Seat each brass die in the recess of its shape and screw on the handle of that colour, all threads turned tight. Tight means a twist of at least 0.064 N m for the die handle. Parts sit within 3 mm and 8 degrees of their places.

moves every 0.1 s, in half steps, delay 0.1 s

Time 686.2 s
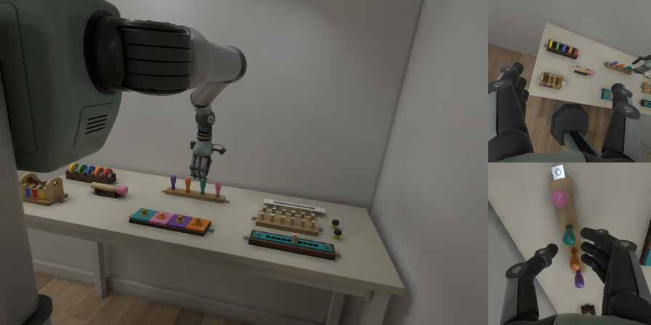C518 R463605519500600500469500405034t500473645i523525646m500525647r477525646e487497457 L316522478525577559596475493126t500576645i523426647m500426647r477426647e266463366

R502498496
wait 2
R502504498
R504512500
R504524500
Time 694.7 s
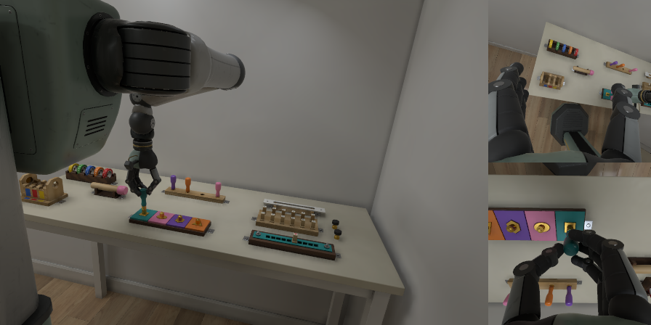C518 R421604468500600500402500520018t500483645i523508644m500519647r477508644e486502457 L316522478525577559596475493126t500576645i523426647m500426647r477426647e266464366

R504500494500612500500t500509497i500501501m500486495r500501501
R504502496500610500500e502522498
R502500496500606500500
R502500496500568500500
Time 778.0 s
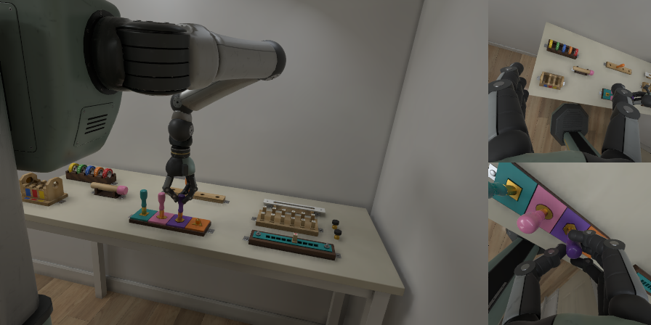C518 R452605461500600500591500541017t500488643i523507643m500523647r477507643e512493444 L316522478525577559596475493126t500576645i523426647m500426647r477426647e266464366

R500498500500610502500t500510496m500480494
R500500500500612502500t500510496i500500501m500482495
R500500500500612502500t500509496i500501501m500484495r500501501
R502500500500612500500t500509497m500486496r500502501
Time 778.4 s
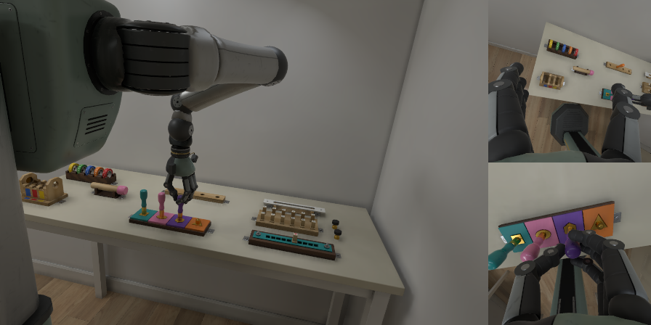C518 R452605461500600500591500460017t500486644i523507643m500521647r477507643e514497443 L316522478525577559596475493126t500576645i523426647m500426647r477426647e266464366

R502500500500612500500t500508497i500502500e504514498
R502500500502612502500t500507498i500502501r500502501
R504500498502612502500t500506498
R504500498500612502500m500485496e506514494
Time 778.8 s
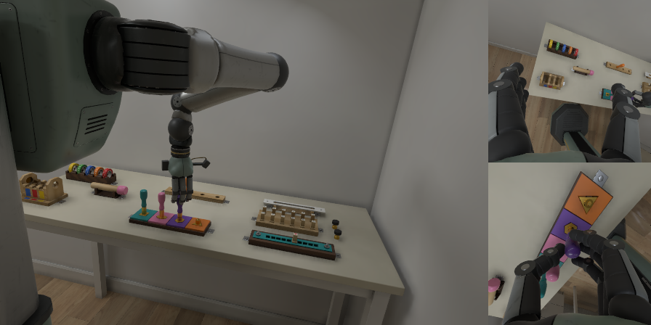C518 R452605462500600500531500405018t500486644i523509644m500521647r477509644e515500442 L316522478525577559596475493126t500576645i523426647m500426647r477426647e266464366

R504500498500610500500m500487496
R502500498500612500500t500506498i500501500m500488497r500501500
R502500496502614502500t500506498m500489497e504516494
R504500496502612502500t500505498e500504498
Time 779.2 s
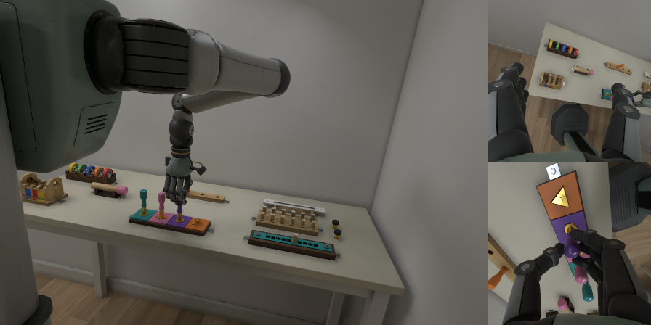C518 R452605462500600500451500413018t500485645i523510645m500521647r477510645e516504441 L316522478525577559596475493126t500576645i523426647m500426647r477426647e266464366

R502500496500612502500m500488497r500501501e496490504
R502500496500612502500m500487496
R502500496500612500500
R502500496500612500500e500506500
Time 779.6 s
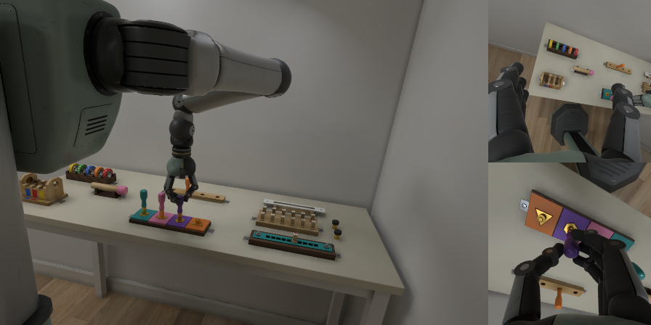C518 R453605462500600500402500478018t500484645i523511645m500520647r477511645e517504440 L316522478525577559596475493126t500576645i523426647m500426647r477426647e266464366

R502500496500612502500e496486504
R502500496500612502500
R500500496500612500500
R500500496500612500500e500510500
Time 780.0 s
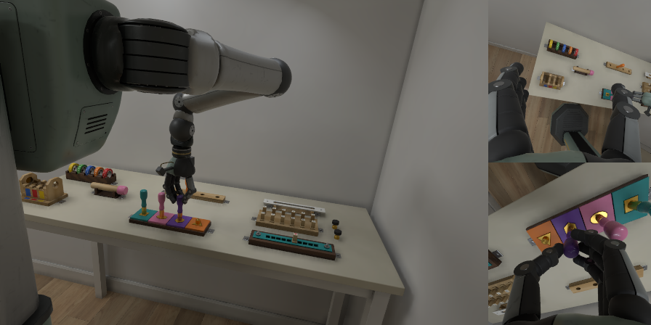C518 R453605461500600500418500558018t500484645i523511645m500520647r477511646e517503440 L316522478525577559596475493126t500576645i523426647m500426647r477426647e266464366

R500500498502612500500m500489497e498492504
R500500498500580500500t500503499m500495499e496486506
R500500498500536500500t500499500m500501500
R502500498i500501500r500501500
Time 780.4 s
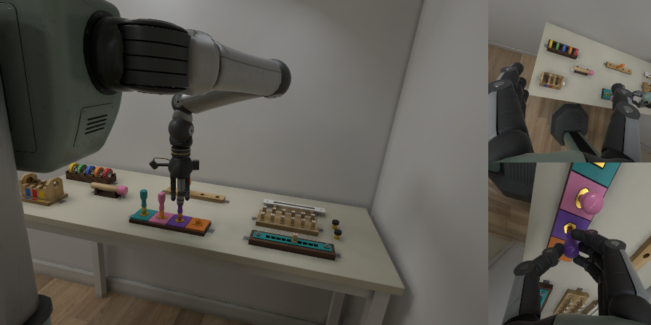C518 R453605461500600500479500598018t500484645i523511645m500520647r477511646e516503441 L316522478525577559596475493126t500576645i523426647m500426647r477426647e266464366

R502500500500498500500t500499500
R502498500500464500500t500499500i500502500m500501500r500502500
R502496500500420500500t500498500i500503500m500502500r500503500
R500496500500396500500t500493500i500507501m500505500r500508501e494482506
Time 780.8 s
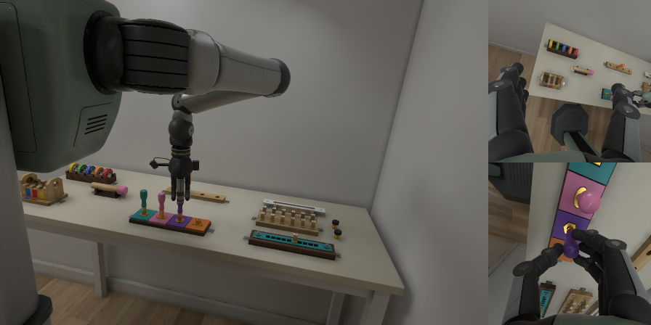C518 R453605461501600500473500596022t500482645i523512645m500521647r477512646e516503441 L316522478525577559596475493126t500576645i523426647m500426647r477426647e266464366

R500498500500390500500i500509501m500505499r500509501
R500498498500386500500i500508501m500502499
R500498498500386500500m500499499r500505500e494482506
R500498498500388500500i500503501m500498500
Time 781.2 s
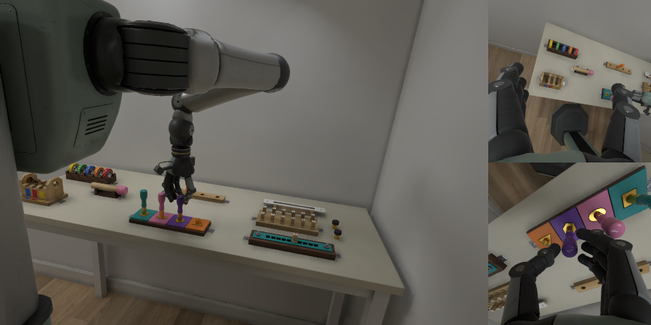C518 R453605462500600500412500547032t500476645i523520646m500526647r477521647e515500442 L316522478525577559596475493126t500576645i523426647m500426647r477426647e266464366

R502498498500390498500m500498500
R500500498500388498500e494486506
R500500498500388500500 Le502496502
R500498500500390500500
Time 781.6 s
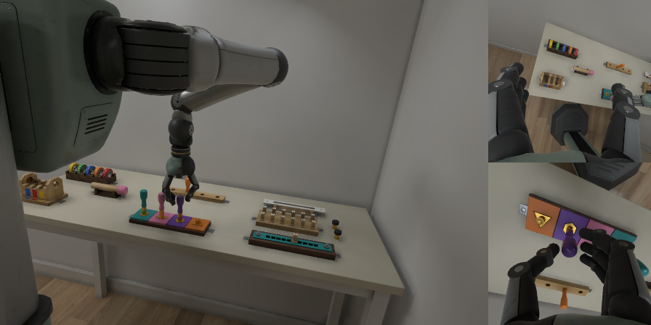C518 R452605462500600500406500466031t500475645i523523647m500524647r477523646e513496443 L316522478525577559596475493126t500576645i523426647m500426647r477426647e266464366

R502498498500388498500e489478507
R502500498500386498500
R500498498500388500500
R500498498500390500500
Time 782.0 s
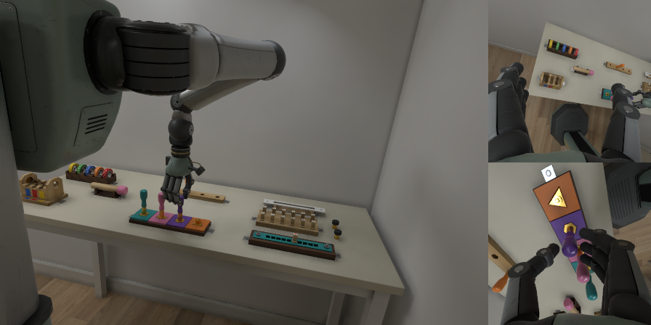C518 R452605462500600500463500407031t500475645i523523647m500524647r477523646e511492444 L316522478525577559596475493126t500576645i523426647m500426647r477426647e266463366

R500498496500390500500e500500500
R500500496500388500500
R502500496500386500500
R502500498502388498500e504508498
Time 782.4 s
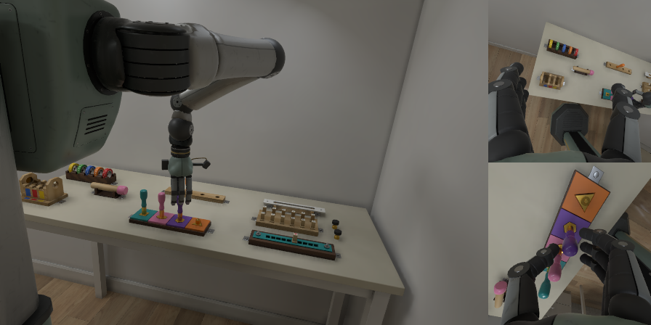C518 R452605461500600499543500410031t500475645i523523647m500524647r477523646e511491444 L316522478525577559596475493126t500576645i523426647m500426647r477426647e266464366

R500500498502388498500
R502502496500388500500
R502500494500388500500e502504498
R502500494500388498500
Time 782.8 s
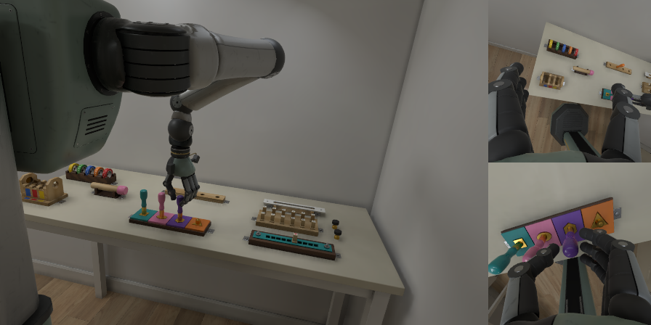C518 R452605461500600500596500471031t500475645i523523647m500524647r477523646e511491444 L316522478525577559596475493126t500576645i523426647m500426647r477426647e266464366

R504500494500390498500
R506498496500386500500
R504498498500390500500t500501500i500499500m500499500
R504498500500418498500t500505500i500496500m500496500r500496500
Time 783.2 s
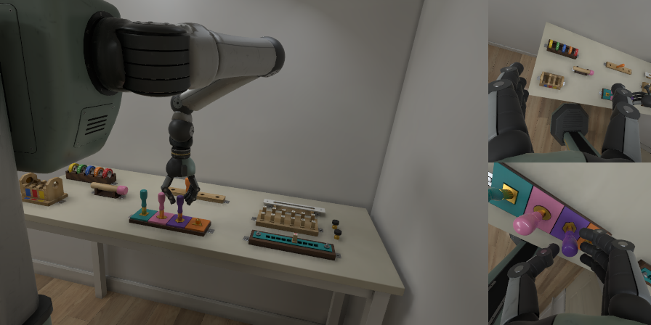C518 R453605461500600500586500551031t500475645i523523647m500524647r477523646e511490444 L316522478525577559596475493126t500576645i523426647m500426647r477426647e266464366

R502500500500460500500i500495500m500495500
R502500498500486500500t500505500i500495500m500495500r500496500
Rt500505500i500495500m500495500r500496500
Rt500505500i500495500m500495500r500496500
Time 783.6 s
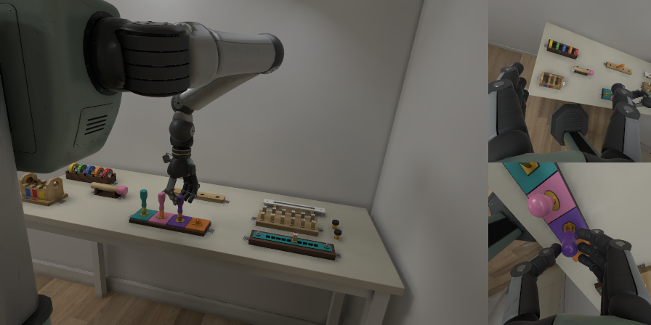C518 R453606461500600500559500580022t500479645i523519647m500519647r477520646e510488445 L316522478525577559596475493126t500576645i523426647m500426647r477426647e266464366

R500498498t500501500i500495500m500499500r500496500
R500498496i500495500r500496501
Ri500496500m500500499r500496500
R500500496i500497500r500495500
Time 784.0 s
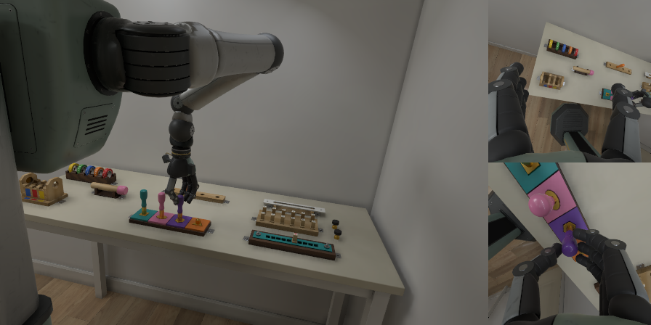C518 R453605461500600500559500581020t500481646i523513647m500519647r477515647e510488445 L316522478525577559596475493126t500576645i523426647m500426647r477426647e266464366

Rt500506498i500498499m500496499r500498499
R500498496t500512496i500496498m500492498r500497498
Rt500511496
Rm500491498r500498499
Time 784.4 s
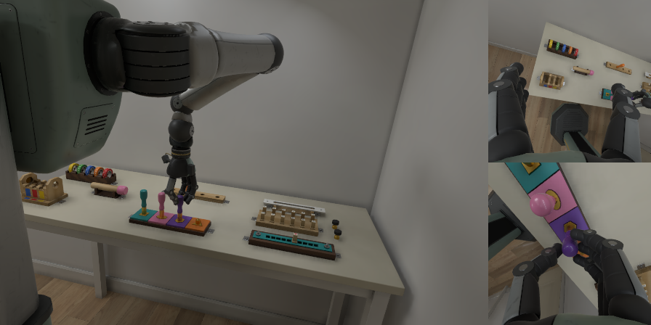C518 R453605460500600500559500581019t500483645i523509646m500519647r477511646e510488445 L316522478525577559596475493126t500576645i523426647m500426647r477426647e266464366

Ri500498499m500490497
R502498498500502500500m500489497r500499500
R500498498500534502500t500509497r500499500
R498500498500578502500i500499500r500499500e504512498
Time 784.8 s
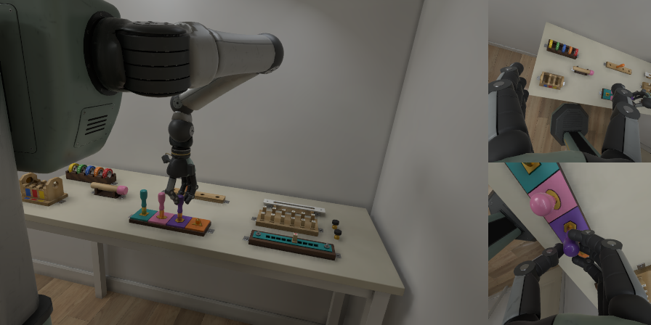C518 R453605460501600500560500580018t500485644i523507645m500520647r477510645e510488445 L316522478525577559596475493126t500576645i523426647m500426647r477426647e266464366

R498500498500604502500m500488497r500499500
R496498498500612502500t500510496i500498500m500487496r500498500
R498498498500612500500t500512495i500497499m500486495r500497499e506520498
R498500498500612500500t500513494m500485495
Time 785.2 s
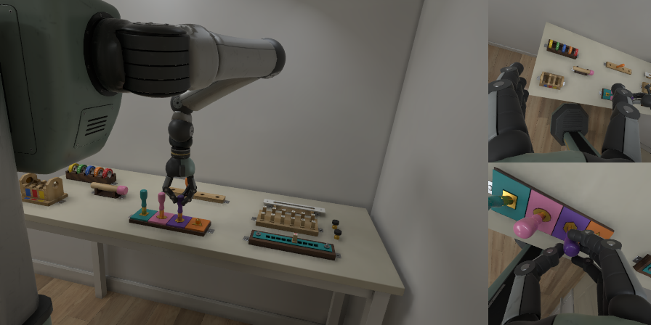C518 R452605460500600500597500524017t500485645i523506645m500520648r477508645e512492444 L316522478525577559596475493126t500576645i523426647m500426647r477426647e266464366

R496500500502612502500t500514494i500497499m500484495r500498499e504514498
R498500500500612502500m500483494r500498499
R498498502500610502500i500497499m500482494
R500498502500612500500i500498499
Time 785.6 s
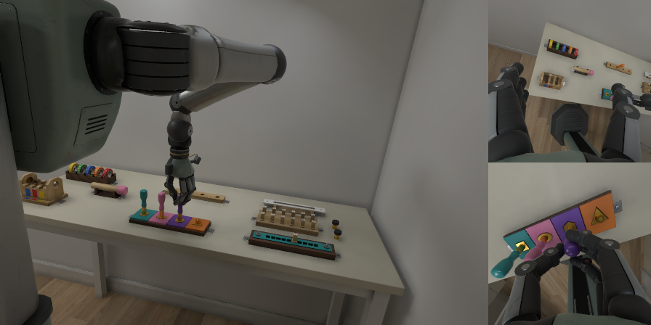C518 R452606461500600500583500444017t500486644i523503644m500521648r477506644e513495443 L316522478525577559596475493126t500576645i523426647m500426647r477426647e266463366

R502500502502614500500e502514498 Le500500506
R502500502502612502500
R502498502500612502500i500501500m500481494r500499500
R504498502500612502500
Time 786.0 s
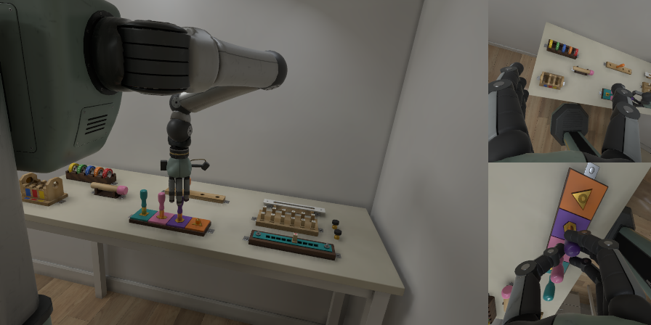C518 R451606461500600500514500401016t500486644i523502643m500521648r477505643e514499443 L316522478525577559596475493126t500576645i523426647m500426647r477426647e266463366

R504500502500612500500e506512496
R504500502502612500500
R504500500502612500500
R506500498500612502500e504514494
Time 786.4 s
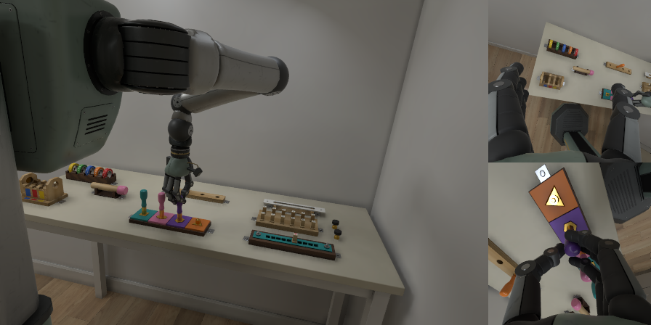C518 R452606462500600500436500423017t500486644i523502643m500521648r477504643e515503442 L316522478525577559596475493126t500576645i523426647m500426647r477426647e266464366

R506500498500612502500
R506500498500612500500e498498502
R506500498500612500500e500490502
R504498496500612500500
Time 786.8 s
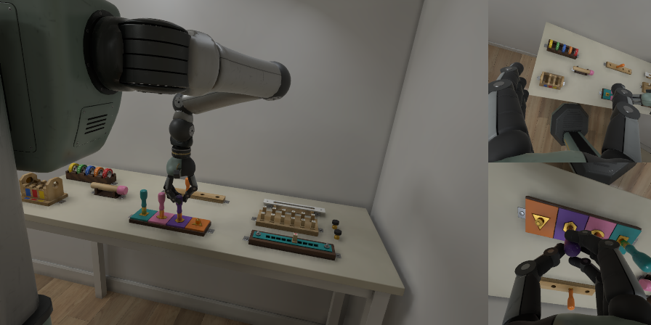C518 R453606463500600500400500496016t500487644i523502643m500521648r477504643e516504441 L316522478525577559596475493126t500576645i523426647m500426647r477426647e266464366

R504498494500612500500
R504500494502614500500t500512495i500500501m500480493e504496498
R504498494502614502500e500488500
R502498496500610502500
